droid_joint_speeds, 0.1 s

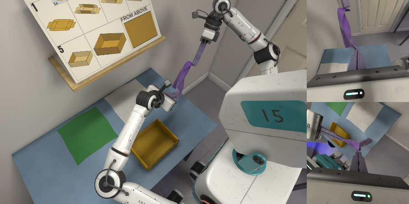R joints 116 52 -83 72 -59 112 12, 468 -290 330, -3 38 -93, 37 -86 -36, 1. L joints 89 22 -73 95 -75 60 -20, 452 -124 232, 1 -75 -66, -100 1 -2, 2. Torso joints 293. Base. Camera 183 332 969, 36 -41 -84, -73 -69 2

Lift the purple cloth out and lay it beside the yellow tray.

[-0.12, 0.09, 0.07, 0.06, -0.10, -0.09, -0.63, 0.99, 0.16, -0.10, 0.00, -0.18, 0.07, 0.23, -0.03, 1.00, 0.000, 0.000, 0.000, 0.00]
